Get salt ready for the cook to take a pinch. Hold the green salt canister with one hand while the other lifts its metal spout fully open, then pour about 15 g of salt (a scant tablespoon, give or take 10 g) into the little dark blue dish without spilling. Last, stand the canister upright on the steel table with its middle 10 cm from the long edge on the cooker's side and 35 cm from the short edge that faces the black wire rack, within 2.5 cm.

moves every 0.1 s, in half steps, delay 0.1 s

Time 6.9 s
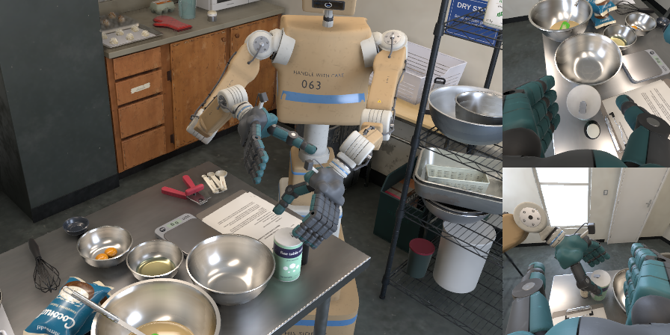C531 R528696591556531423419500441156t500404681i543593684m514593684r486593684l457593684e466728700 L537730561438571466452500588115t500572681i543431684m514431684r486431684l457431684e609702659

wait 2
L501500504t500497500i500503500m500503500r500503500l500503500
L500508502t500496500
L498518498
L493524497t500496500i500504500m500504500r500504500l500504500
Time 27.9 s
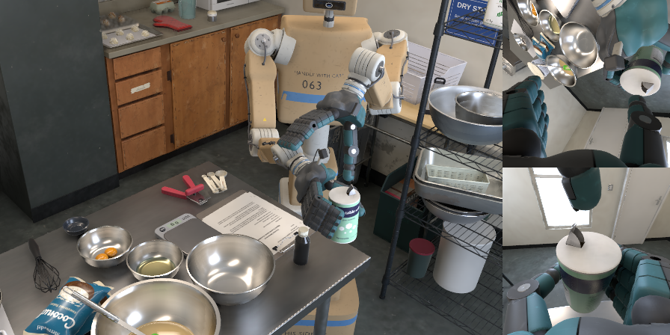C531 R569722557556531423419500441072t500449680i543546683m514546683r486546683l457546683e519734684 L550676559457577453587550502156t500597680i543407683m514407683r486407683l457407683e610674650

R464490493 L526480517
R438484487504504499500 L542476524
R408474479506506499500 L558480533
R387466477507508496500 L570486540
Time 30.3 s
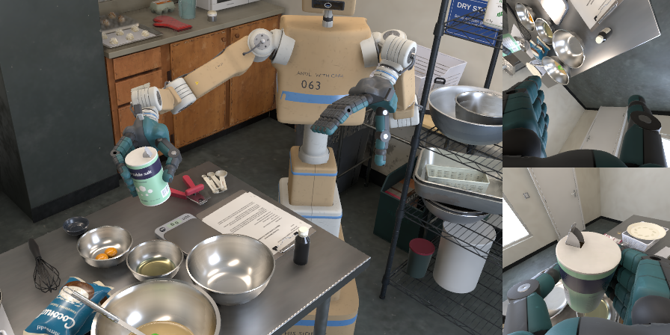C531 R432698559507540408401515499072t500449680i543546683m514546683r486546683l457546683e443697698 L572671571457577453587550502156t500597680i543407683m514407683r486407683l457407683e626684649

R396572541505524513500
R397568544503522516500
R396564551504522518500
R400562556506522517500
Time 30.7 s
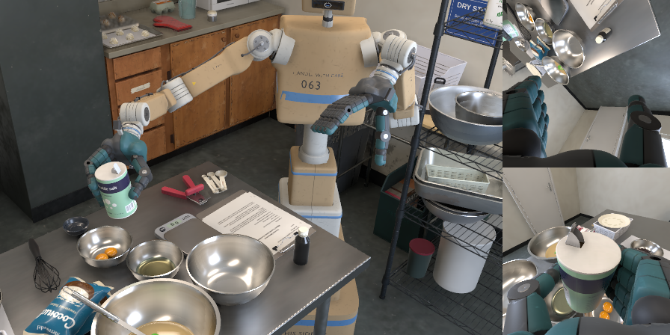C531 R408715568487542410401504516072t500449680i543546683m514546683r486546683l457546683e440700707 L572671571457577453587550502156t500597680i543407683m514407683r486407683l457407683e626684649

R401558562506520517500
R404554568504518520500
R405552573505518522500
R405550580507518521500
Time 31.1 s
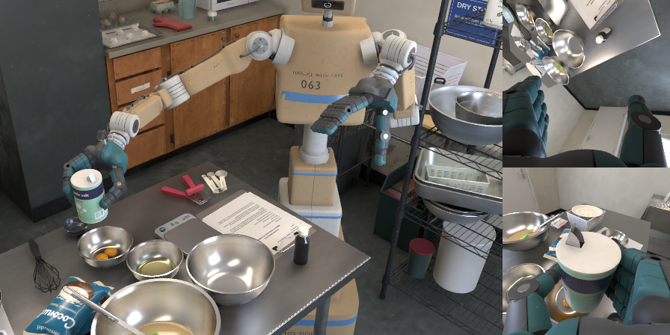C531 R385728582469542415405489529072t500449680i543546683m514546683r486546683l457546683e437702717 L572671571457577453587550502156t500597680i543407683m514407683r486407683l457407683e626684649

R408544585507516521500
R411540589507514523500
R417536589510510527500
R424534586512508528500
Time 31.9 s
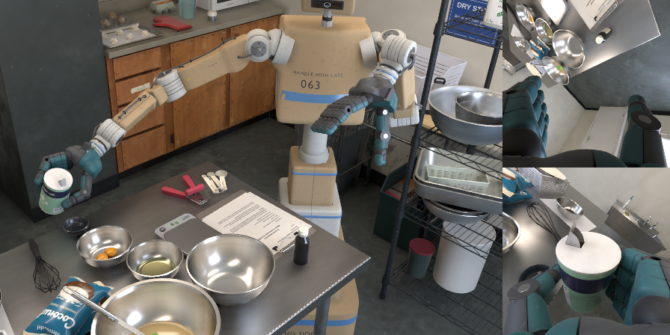C531 R353746613442540429422446532072t500449680i543546683m514546683r486546683l457546683e434703731 L572671572457577453587550502156t500597680i543407683m514407683r486407683l457407683e626684649

R487508517530502536500
R489504517530502536500
R493502514530502535500 L503496503
R495502513527502529500
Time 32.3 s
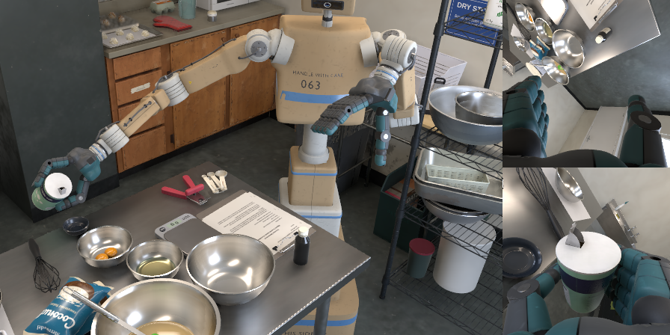C531 R349748616432539438440421517072t500449680i543546683m514546683r486546683l457546683e436707729 L572671571457577453587550502156t500597680i543407683m514407683r486407683l457407683e626684649

R496502511519502523500
R499500506511500514500
hold
hold
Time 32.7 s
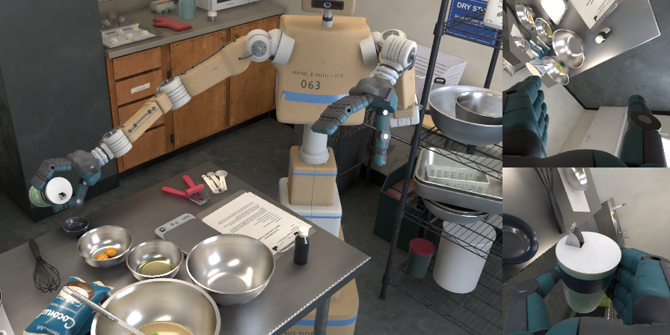C531 R348750617427537442450414508072t500449680i543546683m514546683r486546683l457546683e438709728 L572671571457577453587550502156t500597680i543407683m514407683r486407683l457407683e626684649

hold
R503492505
hold
hold
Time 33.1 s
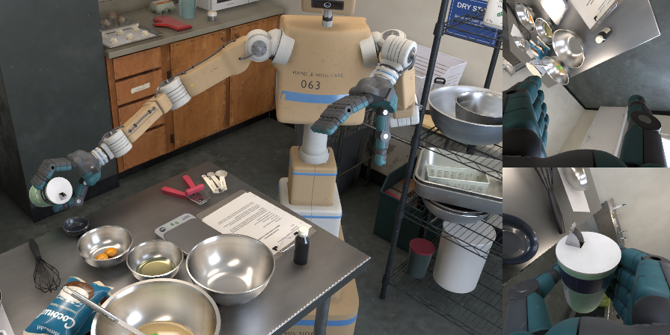C531 R348749618427537442450414509072t500449680i543546683m514546683r486546683l457546683e438709728 L572671571457577453587550502156t500597680i543407683m514407683r486407683l457407683e626684649

L504496501
hold
hold
hold
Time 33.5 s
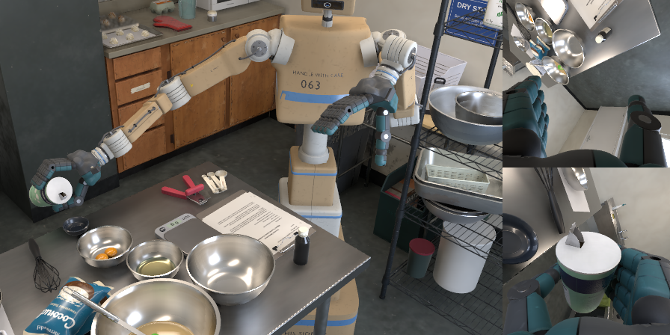C531 R348749618427537442450414509072t500449680i543546683m514546683r486546683l457546683e438709728 L572671571457577453587550502156t500597680i543407683m514407683r486407683l457407683e626684649

hold
hold
hold
hold
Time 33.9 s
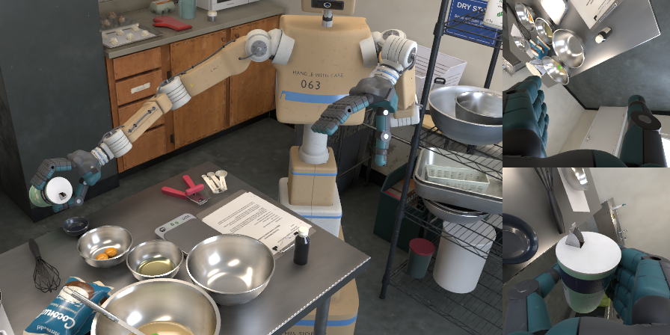C531 R348749618427537442450414509072t500449680i543546683m514546683r486546683l457546683e438709728 L572671571457577453587550502156t500597680i543407683m514407683r486407683l457407683e626684649

hold
R505498505505500505500
R508502507508500510500
R508506509514500517500
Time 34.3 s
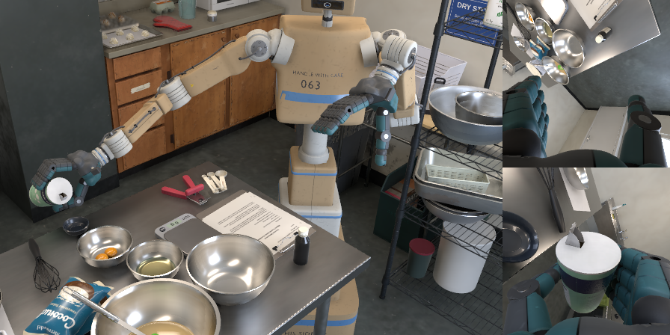C531 R349750618426536443453412506072t500449680i543546683m514546683r486546683l457546683e438710728 L572671571457577453587550502156t500597680i543407683m514407683r486407683l457407683e626684649

R508508509521502524500
R508502507527502531500
R507496505530500536500
R507492505530500536500
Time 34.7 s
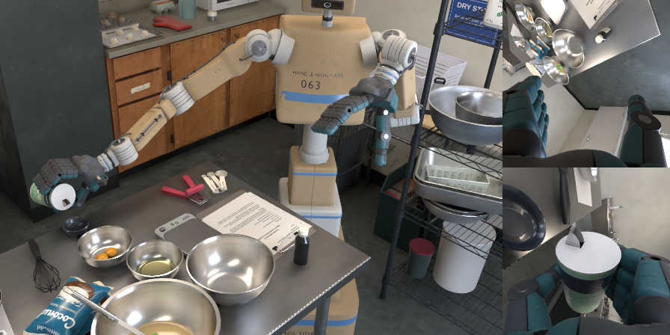C531 R350752619419529450473405487072t500448680i543546683m514546683r486546683l457546683e442715725 L572671571457577453587550502156t500597680i543407683m514407683r486407683l457407683e626684649

R508486500530502536500
R510482498533502538500
R511482496532500536500
R513478493530500536500
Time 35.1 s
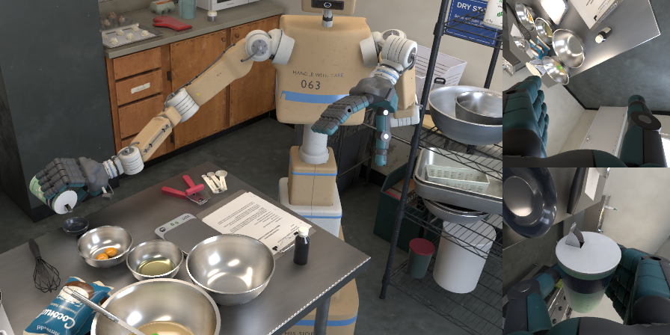C531 R351750618412518456499407464072t500448680i543546683m514546683r486546683l457546683e446719720 L572671571457577453587550502156t500597680i543407683m514407683r486407683l457407683e626684649

R517474492531500538500
R521472491530502536500t500524497i500490499m500490499r500490499
R520470490528502535500
R520472490527500533500
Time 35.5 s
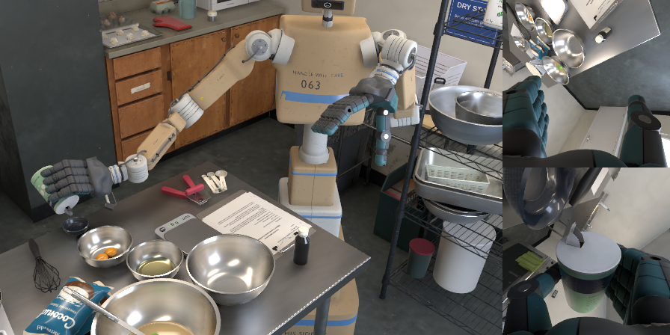C531 R354745615409504458523421443071t500449680i543546684m514546684r486546684l457546684e450722716 L572671571457577453587550502156t500597680i543407683m514407683r486407683l457407683e626684649

R518474490525500529500
R519478492522500526500
R519480492520500524500
R517482492517500523500
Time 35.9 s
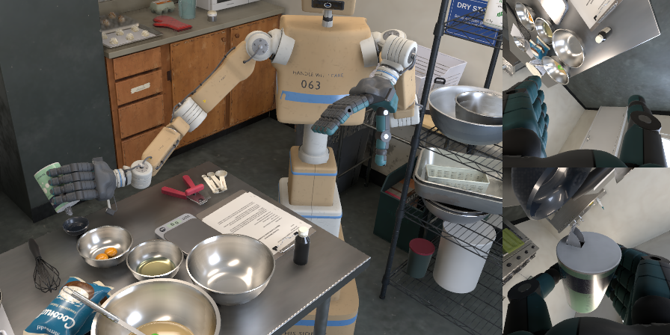C531 R357741612410493457538439430071t500449680i543546684m514546684r486546684l457546684e453724713 L572671571457577453587550502156t500597680i543407683m514407683r486407683l457407683e626684649

R515484493514500519500
R512486497511500512500
R509490502
R501494506498500498500
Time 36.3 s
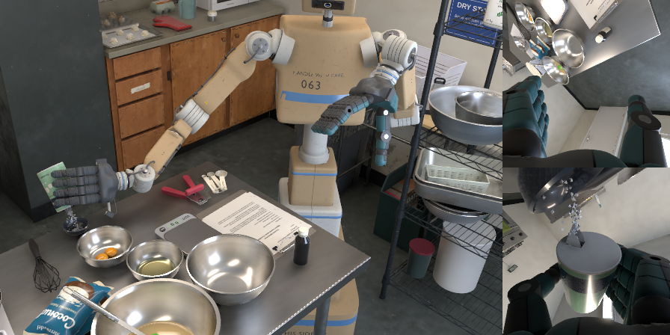C531 R359740610411488457543449426071t500449680i543546684m514546684r486546684l457546684e454724711 L572671571457577453587550502156t500597680i543407683m514407683r486407683l457407683e626684649

R496498511490500490500
R489502517481500479500
R486506519476500472500
R482512522473500467500
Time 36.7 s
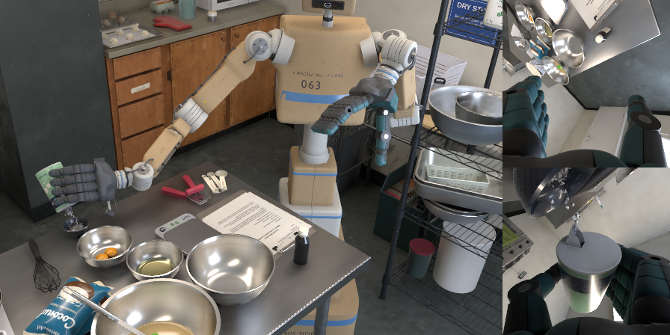C531 R357742612409495458535435433071t500449680i543546684m514546684r486546684l457546684e453723713 L572671571457577453587550502156t500597680i543407683m514407683r486407683l457407683e626684649

R484514522470500464500
R484514522468500464500
R486516519468500464500
R485514517468500464500
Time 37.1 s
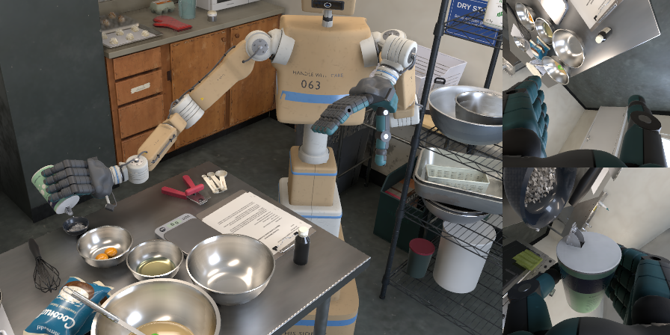C531 R353747616410509458514414452071t500449680i543546684m514546684r486546684l457546684e449721718 L572671571457577453587550502156t500597680i543407683m514407683r486407683l457407683e626684649

R489512515468500464500
R491510514470500464500
R494506511470500464500
R496502509468498464500
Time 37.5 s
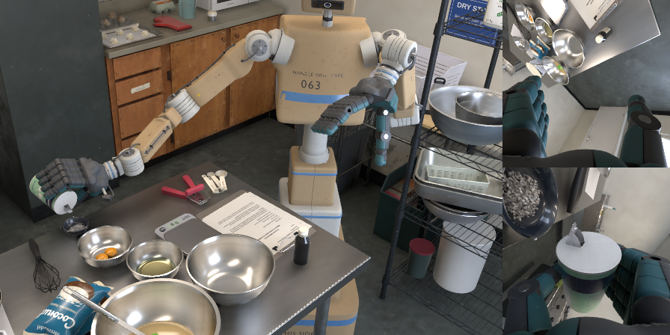C531 R350751618414523454488404474071t500449680i543546684m514546684r486546684l457546684e445717722 L572671571457577453587550502156t500597680i543407683m514407683r486407683l457407683e626684649

R500502508468498464500
R499500506473500467500
R503498503475500471500
R503494503481500479500
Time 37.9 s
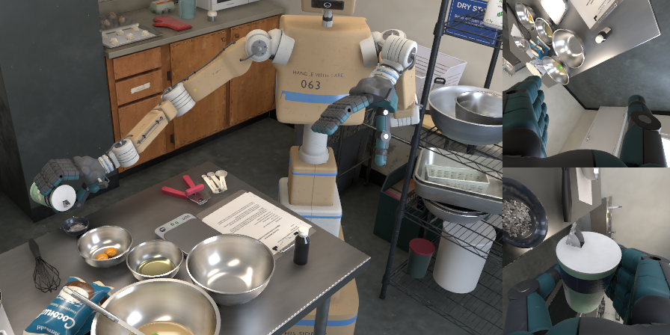C531 R350753619421532448464407496071t500449680i543546684m514546684r486546684l457546684e441713726 L572671571457577453587550502156t500597680i543407683m514407683r486407683l457407683e626684649

R503494503489500488500
R503494503496498493500
R503494503500498498500
hold
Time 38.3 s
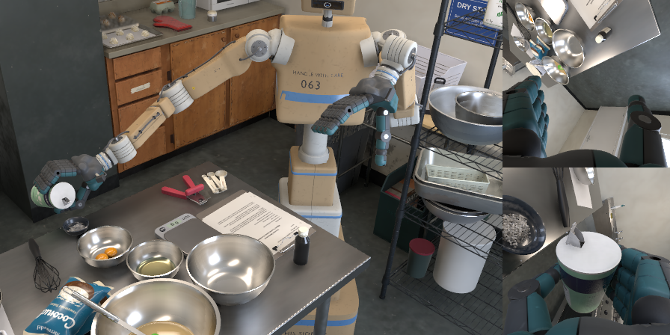C531 R350752619424534445459409500071t500449680i543546684m514546684r486546684l457546684e440712727 L572671571457577453587550502156t500597680i543407683m514407683r486407683l457407683e626684649

hold
hold
hold
R505494503
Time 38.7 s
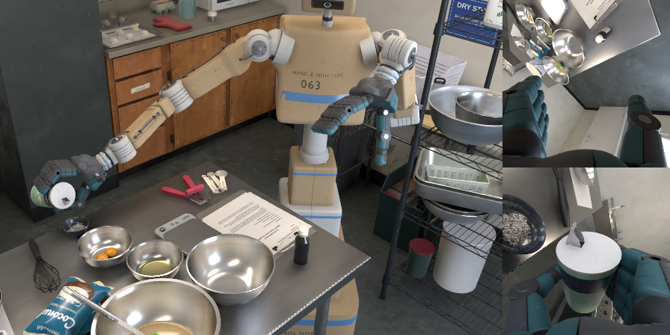C531 R350753619424534445459409500071t500449680i543546684m514546684r486546684l457546684e440712727 L572671571457577453587550502156t500597680i543407683m514407683r486407683l457407683e626684649

R507494505
hold
hold
R502492502
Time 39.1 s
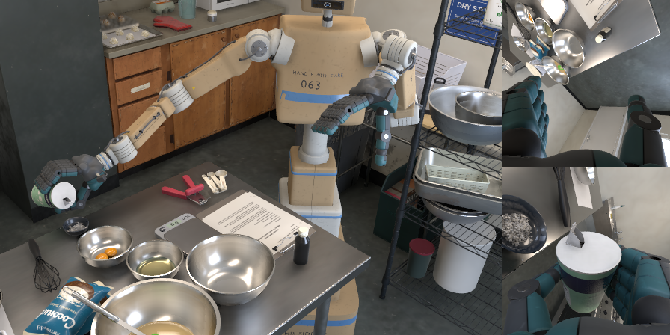C531 R350753619424534445459409500071t500449680i543546684m514546684r486546684l457546684e440712728 L572671571457577453587550502156t500597680i543407683m514407683r486407683l457407683e626684649

hold
hold
hold
hold
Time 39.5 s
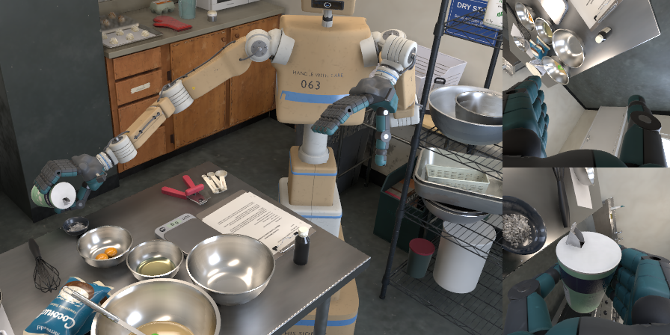C531 R350752619424534445459409500071t500449680i543546684m514546684r486546684l457546684e440712727 L572671571457577453587550502156t500597680i543407683m514407683r486407683l457407683e626684649

hold
hold
hold
hold
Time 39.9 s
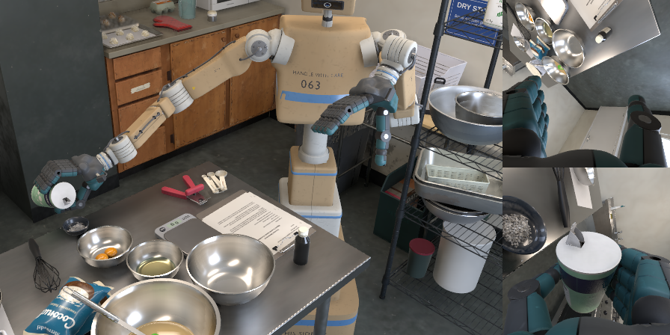C531 R350753619424534445459409500071t500449680i543546684m514546684r486546684l457546684e440712727 L572671571457577453587550502156t500597680i543407683m514407683r486407683l457407683e626684649

hold
hold
hold
hold
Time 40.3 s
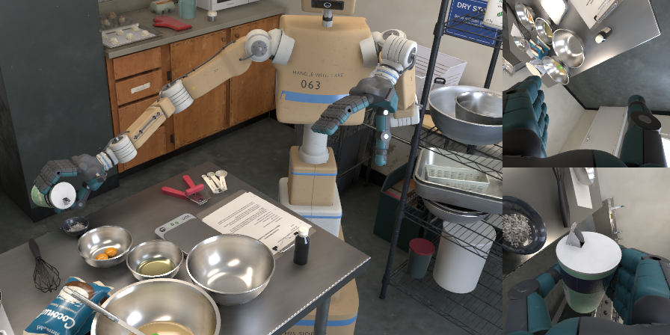C531 R350753619424534445459409500071t500449680i543546684m514546684r486546684l457546684e440712727 L572671571457577453587550502156t500597680i543407683m514407683r486407683l457407683e626684649

hold
hold
R503490503495500495500
R505484503490500490500
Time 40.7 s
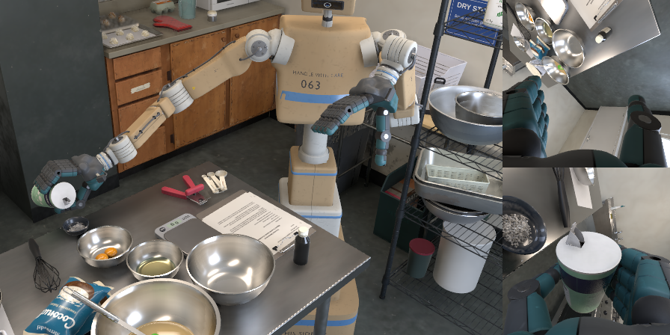C531 R350752619424535445458409501071t500449680i543546684m514546684r486546684l457546684e440712728 L572671571457577453587550502156t500597680i543407683m514407683r486407683l457407683e626684649

R507478503484500483500
R508476500479500476500
R510478500473500469500
R513480495470500465500
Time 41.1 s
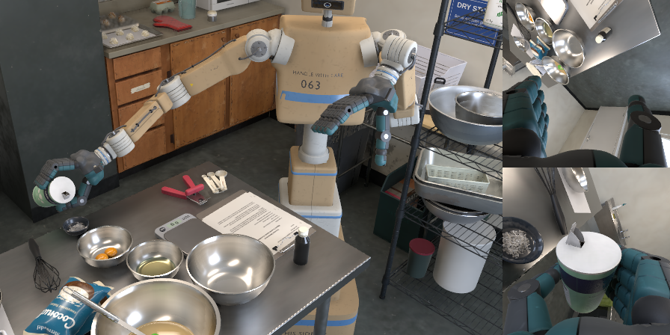C531 R351749618430538439443419515071t500449680i543546684m514546684r486546684l457546684e437708731 L572671571457577453587550502156t500597680i543407683m514407683r486407683l457407683e626684649

R517486492470498464500
R521492493470496465500
R527494500474492473500
R535490509479486480500
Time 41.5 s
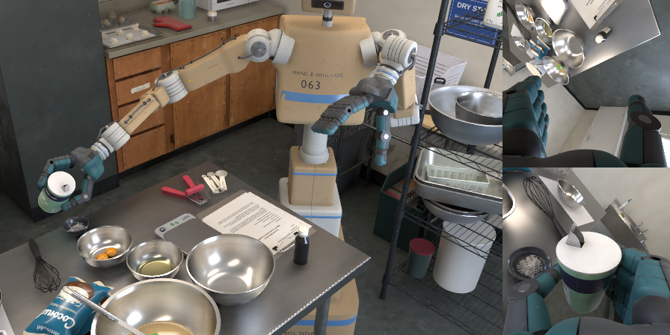C531 R355748615442540429424441529071t500449680i543546684m514546684r486546684l457546684e434704734 L572671571457577453587550502156t500597680i543407683m514407683r486407683l457407683e626684649

R545484519485480487500
R551478528489476494500
R551476530492476500500
R549478530494480501500 L503498503
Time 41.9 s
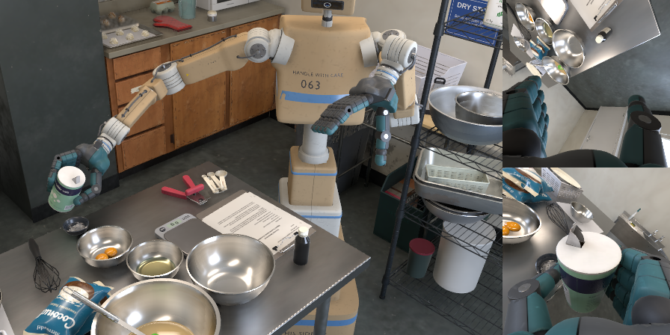C531 R363745619457536417417449521071t500449680i543546684m514546684r486546684l457546684e432698745 L572671571457577453587550502156t500597680i543407683m514407683r486407683l457407683e626684649

R549478528494482501500
R554474533492482502500
R559470538492482502500
R566474533492486500500
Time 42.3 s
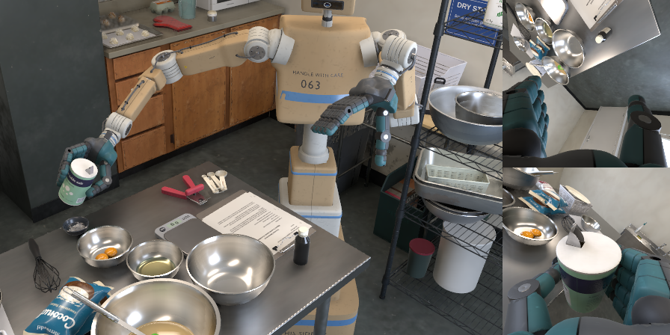C531 R372741625467530411415449514071t500449680i543546684m514546684r486546684l457546684e429690754 L572671571457577453587550502156t500597680i543407683m514407683r486407683l457407683e626684649

R568478522491490496500
R573482515488494492500
R583482507485496487500
R590486501486498481500
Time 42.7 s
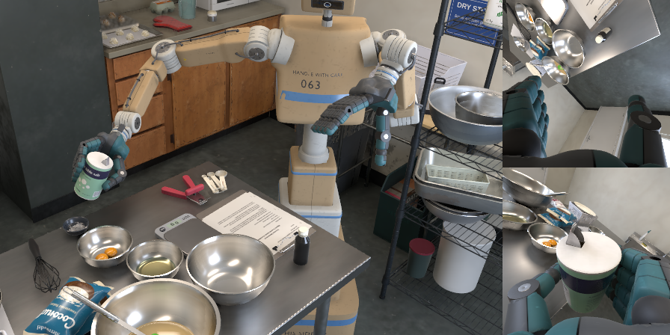C531 R385738627473524407411456514071t500449680i543546684m514546684r486546684l457546684e429685760 L572671571457577453587550502156t500597680i543407683m514407683r486407683l457407683e626684649

R590488499485498479500
R584492502487502478500
R579498508491504477500
R574502513495506477500
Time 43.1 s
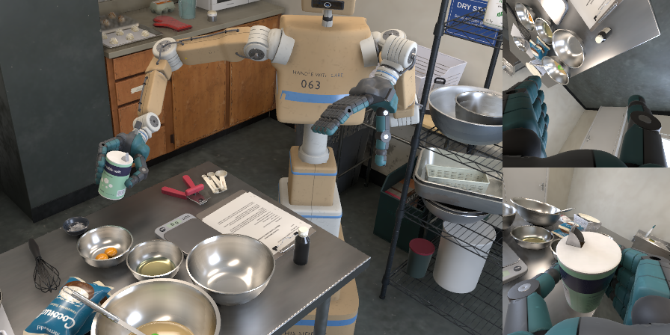C531 R403738628474520405406473520071t500449680i543546684m514546684r486546684l457546684e430686764 L572671571457577453587550502156t500597680i543407683m514407683r486407683l457407683e626684649

R568508520499508476500
R565516525503508477500 L503496503
R561526528508508478500
R553532526508506482500
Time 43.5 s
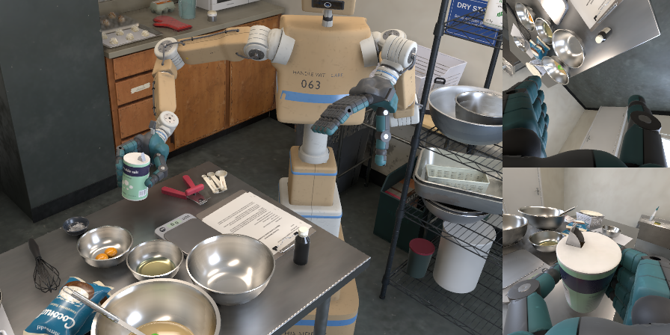C531 R417742632471526408404489527071t500449680i543546684m514546684r486546684l457546684e431688768 L572671571457577453587550502156t500597680i543407683m514407683r486407683l457407683e626684649

R541540522507504486500
R526542517506502491500
R512540510
R503534505
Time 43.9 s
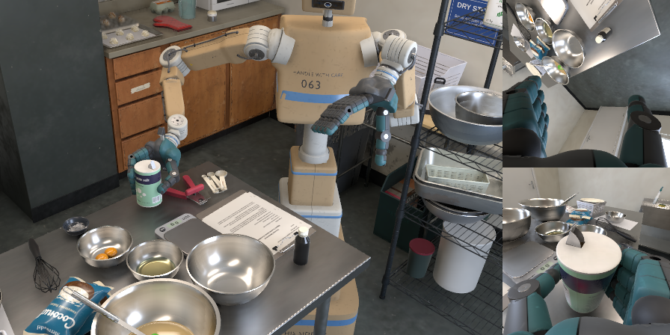C531 R423752635471532410404495529071t500449680i543546684m514546684r486546684l457546684e437699772 L572671571457577453587550502156t500597680i543407683m514407683r486407683l457407683e626683649

R501526504
R501518504
R503512503
R501508506
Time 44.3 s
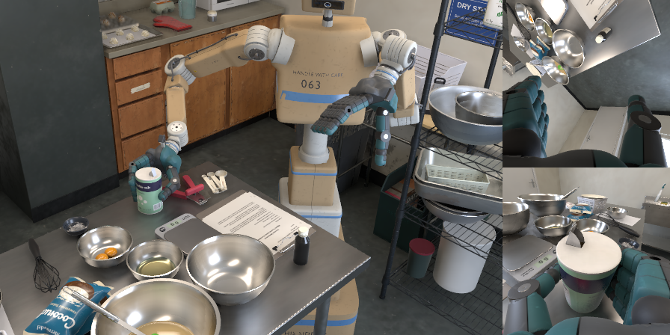C531 R423758635471532410404495529071t500449680i543546684m514546684r486546684l457546684e440707772 L572671571457577453587550502156t500597680i543407683m514407683r486407683l457407683e626683649

R499504506
R499504506
hold
hold
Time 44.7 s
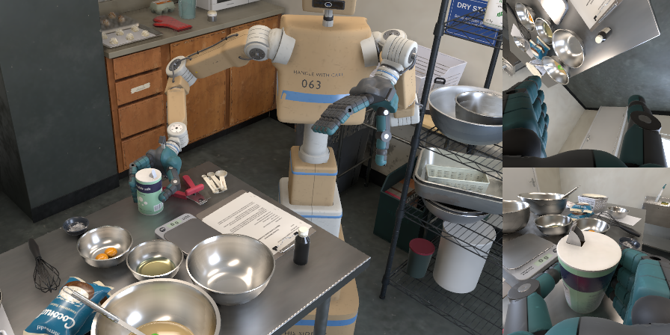C531 R423758635472532410404494528071t500449680i543546684m514546684r486546684l457546684e440707772 L572671571457577453587550502156t500597680i543407683m514407683r486407683l457407683e626683649

hold
hold
hold
hold
